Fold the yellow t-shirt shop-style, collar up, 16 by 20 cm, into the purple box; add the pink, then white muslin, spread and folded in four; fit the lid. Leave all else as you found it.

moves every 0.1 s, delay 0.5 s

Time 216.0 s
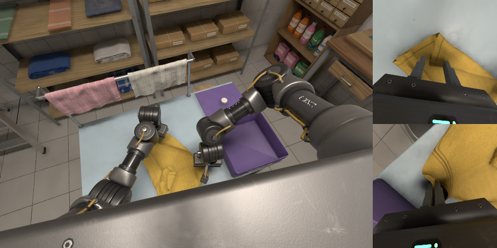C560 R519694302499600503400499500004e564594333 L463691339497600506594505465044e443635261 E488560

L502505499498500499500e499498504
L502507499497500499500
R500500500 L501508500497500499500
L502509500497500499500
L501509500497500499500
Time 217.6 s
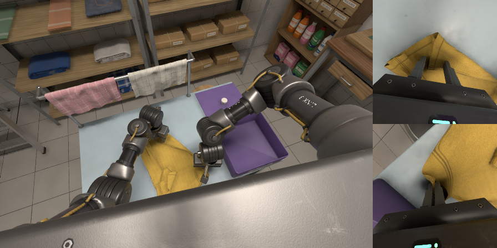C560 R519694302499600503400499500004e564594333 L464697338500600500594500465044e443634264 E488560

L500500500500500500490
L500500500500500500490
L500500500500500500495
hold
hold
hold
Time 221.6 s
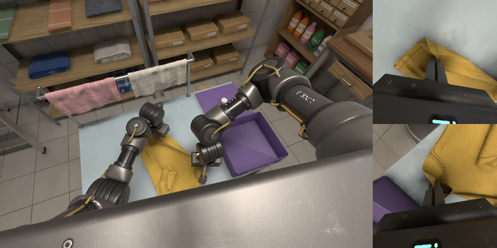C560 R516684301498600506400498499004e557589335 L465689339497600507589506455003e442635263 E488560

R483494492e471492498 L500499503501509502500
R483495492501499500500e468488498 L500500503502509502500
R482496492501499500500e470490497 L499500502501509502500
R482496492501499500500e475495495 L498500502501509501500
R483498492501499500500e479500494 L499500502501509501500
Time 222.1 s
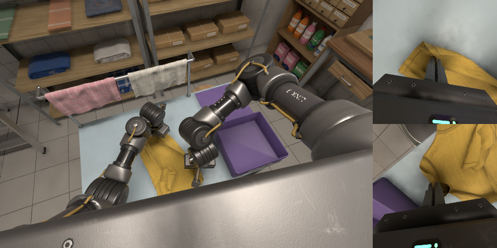C560 R508679297497600508400498497004e547587335 L465688340496599510582509443003e441635263 E488560

R483499492e480501493 L500500502501509501500
R482501491500498500500e481502492 L500501502500509502500
R482502492e483503492 L499501502500508502500
R483504492e485504492 L498502502500508501500
R484506492500499500500 L498503501500508501500
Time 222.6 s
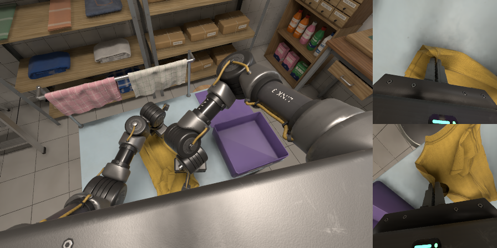C560 R500677294497599510400498496004e533584333 L465688342495599513572512432003e439634264 E488560

R484507492 L498503501500508501500
R484509493500499500500 L499504500501508502500
R485510493499499500500 L499505501501508501500
R487512494 L498506501500508501500
R488514495499499500500e498514492 L498506501500507501500
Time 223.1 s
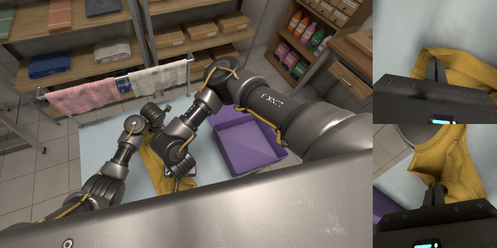C560 R491679289497600510400498494004e524586329 L464690343495599513561514422003e438634265 E488560

R491516495499499500500e500516491 L499506500501506502500
R493517496499499500500 L499506500501505501500
R494517497499499500500 L499506500500505501500
R496514498 L499505501
R498510499499500500500 L500503501500502501500
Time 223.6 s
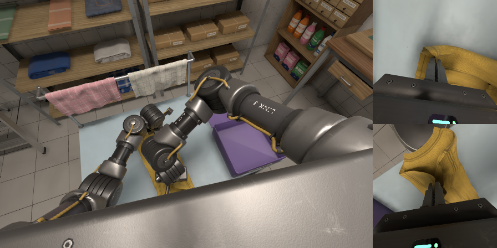C560 R484685286498600508400498492004e520591324 L464692343495599515549516414003e435634266 E488560

L500501500
hold
hold
hold
L500500500
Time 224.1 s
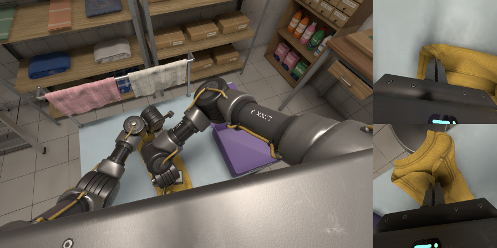C560 R481692285498600507400498491004e520596321 L463695344494599516543517411003e434633267 E488560

hold
R500502500 L500501500
R500505500 L500502500
R500506499 L500503501
R500506499e504508497 L500503501
Re505507498
L500501500
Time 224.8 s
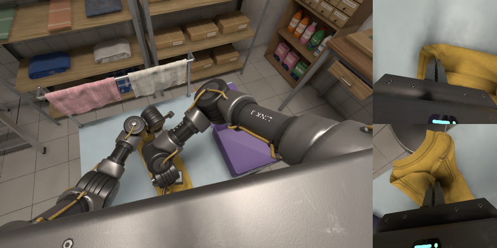C560 R481692285498600506400498491004e520596321 L463695343494599516543517411003e433633267 E488560

R500500500
hold
hold
hold
hold
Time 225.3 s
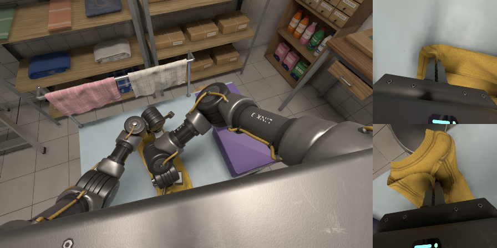C560 R481695285498600506400498491004e521599320 L463696344494599516543517411003e433633268 E488560

hold
R500500501 L501500501501501500500
R500500503500501500500 L502500503
R499500505500502500500 L503500505501502500500
R499500506500502500500 L504500506500502501500
R499501506500502500500 L504500507500503501500
R500501506500502500500 L504500507501503501500
R500500506500503500500 L505500507
R499500506 L505500507501503501500
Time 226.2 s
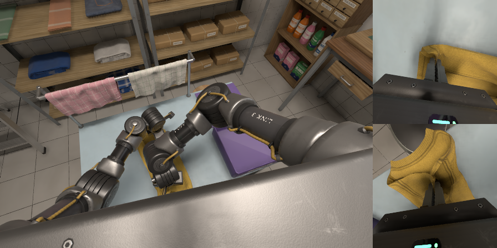C560 R481695286498600506400498492004e522599320 L464696344494598517542518411003e433632269 E488560

R499500506500502500500 L505500508
R499500506500502501500 L505500507500503500500
R499500507500503501500 L505500507501503500500
R500501506500503500500 L504500507501503501500
R500500505 L503500505
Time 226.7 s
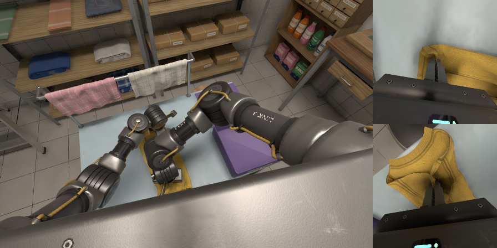C560 R480695288498600506400498497004e523598321 L466696348493598518538519410003e434630273 E488560

R499500503500501500500 L502500503
L501500502
hold
hold
hold
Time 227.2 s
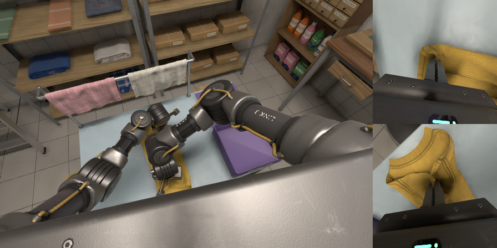C560 R480695291498600506400498501004e524598322 L468696351493598519534521408003e435628276 E488560

R498500500500500500510 L499500502500501500510
R496499500500500500515 L499499503500501500515
R495498500 L498499505
R495498500500500500520 L498499505500500500515
R495498500 L498499505
R495498500500500500509 L499499504500500500509
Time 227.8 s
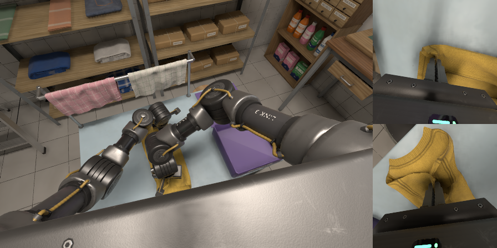C560 R480695292498600506400498502004e524598322 L468696352493598519533521408003e436627277 E488560

R495498500 L499499504
R494498500500500500506 L498498504501500500506
R491496500 L497497507503499501500
R489493500 L496495509505499502500
R492488500 L497490506505500502500
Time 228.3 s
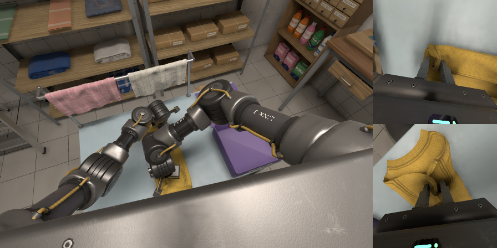C560 R477694292498600506400498502033e522597321 L467696354493598519533521408033e436626279 E488560

R498484500 L498486501505500502500
R501482500 L499483498504500502500
R503482500 L499483496503500501500
R503482500 L499483496
R504484500 L499485495501500500500
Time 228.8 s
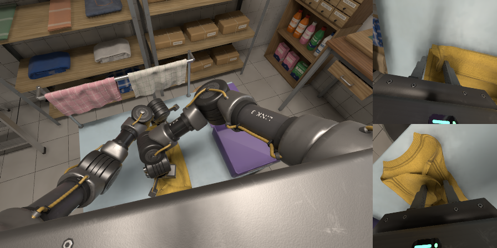C560 R473692292498600506400498502042e519596320 L466694358491597524533525409042e434625279 E488560

R503489501 L500489497
R501496500
hold
hold
hold
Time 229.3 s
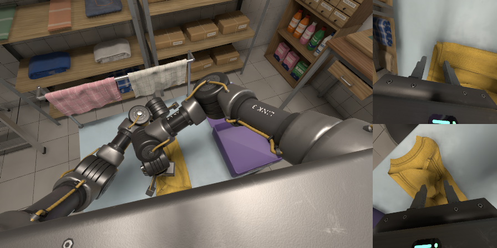C560 R474683292498600506400498502042e519591324 L466686356489595529532531411042e432628276 E488560

R507500500500504501500e503494505 L494499494
R516500501499508502500e509490510 L487498486
R526499502499513503500e521494514 L479497476
R531499501498516504500 L475495470
R533500501498518504500 L474496465
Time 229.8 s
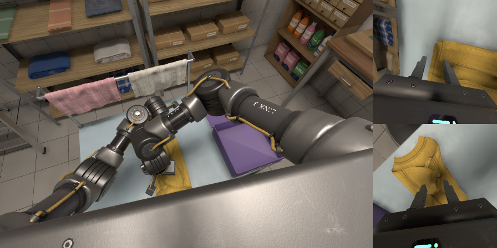C560 R474681292498600506400498502042e519590324 L466684356489595529532531411042e432628275 E488560

R533500501498519504500 L475497462
R530500501498519503500 L477498460
R527500500497518503500 L478499458
R524501500497517503500 L481499457499500500500
R522501500497517502500 L483500456499500499500e512511454
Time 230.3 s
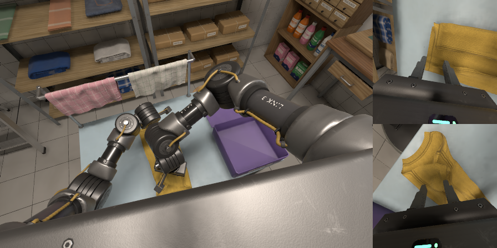C560 R487681293494600505403493524042e531589330 L456682344490595529532531411042e427636261 E488560

R521501500497517502500 L485500455498500497500e520509452
R519501499498516502500 L488501454498500497500e525506450
R517502499498516502500 L493501453498500496500e528503451
R515503499497516502500 L499501452498500496500
R513503499497517503500 L506501453497500495500
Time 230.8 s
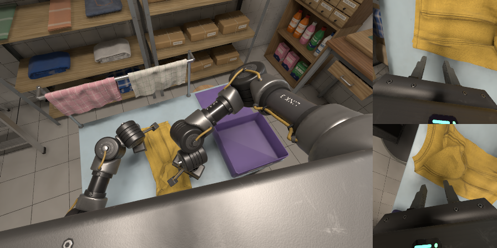C560 R500681293490599503416490554042e548592333 L445681323491595529532530410042e427643238 E488560

R512503498498517503500 L513501455497500495500
R511503498498517503500 L518503456497500495500
R509503499498517503500e520505496 L520505455497501495500
R507504498498516503500e519505496 L521507456497501494500
R505504498498515503500 L522508458497501494500
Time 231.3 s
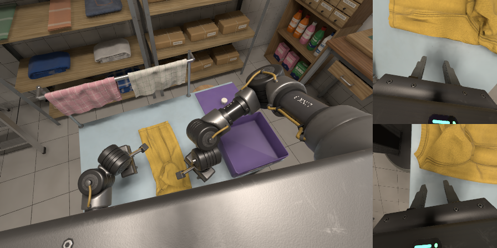C560 R508682293487599502436490576042e561595333 L443681299498597525534525409042e442643213 E488560

R504504499499512503500 L519507468498500495500
R502502499499508502500 L514505479498500496500
L508503490
hold
L500500500
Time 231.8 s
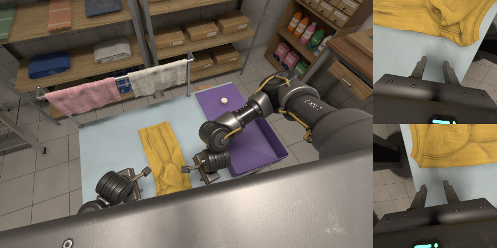C560 R513683292482598503461490591042e571598330 L452683277508598521535517408042e453637193 E488560

hold
hold
R496502497 L504502501
R492504494 L509504502499500500500
R486507491 L513506502
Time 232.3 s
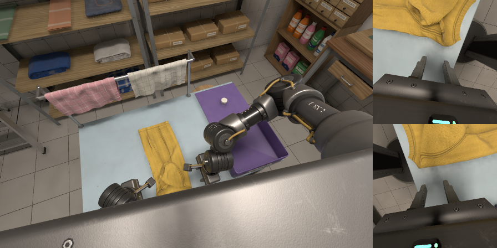C560 R513684292481598504468490594042e573599329 L456685271511598519536514408042e454635187 E488560

R483508489500500499500 L517508502498501500500
R481509487 L519510502498501500500
R481509487500500499500 L521510503498500499500
R482509487499500499500 L521510502498500499500
R483508488 L520509502
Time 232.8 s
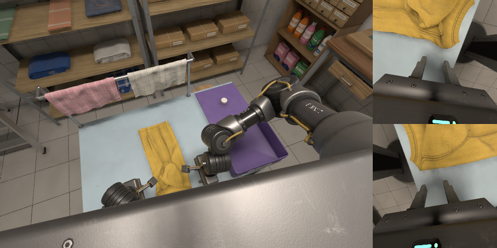C560 R510686290481598504467490594042e569601328 L459686272511598518536513408042e447637189 E488560

R486507490e480505495 L515507501498501500500
R490505493e485503496 L510505501
R495502497e492501498
R499501498e498501498
Re499500499
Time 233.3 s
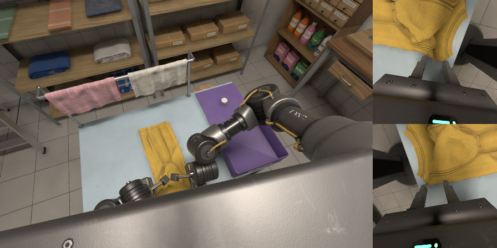C560 R501690283482598503467492594042e557607325 L469691273511598515535510407042e434641198 E488560

hold
hold
hold
R500502501500500499500 L501503501
R500507501 L501508502499500500500
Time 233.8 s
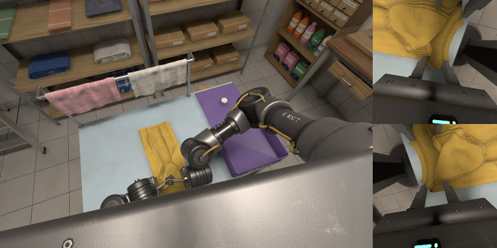C560 R498692281482598503467492594042e553608324 L472692273511598514535509407042e433641201 E488560

R499512501499500498500 L501512503498500501500
R499514502 L501513503
R499511502499500499500 L501510502499500501497
R500506501500500499497 L499504501
R500503500500500500500 L500501500
L500500500500500500496
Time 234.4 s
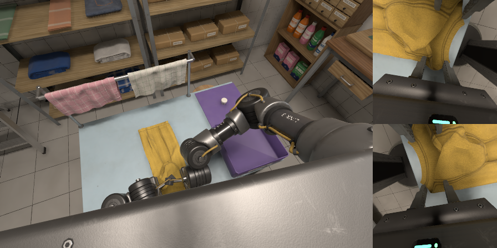C560 R498694282484599502467492594042e553609323 L472695274511599512535508407042e431642203 E488560

hold
R500502500 L500501501500500500503
hold
R500501500 L500501500
hold
